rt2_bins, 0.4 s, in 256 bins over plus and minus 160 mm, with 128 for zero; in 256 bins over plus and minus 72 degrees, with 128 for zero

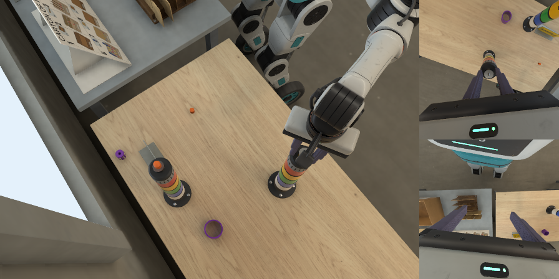R 300 53 483, 0 0 -100, 0 100 0, 128. L 369 688 349, 0 0 -100, 65 -76 0, 38. Base. Camera 632 824 1132, -10 -31 -94, -91 41 -4

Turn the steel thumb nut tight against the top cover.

0 128 128 128 128 128 128 0 128 128 128 128 128 212 179 128 128 128
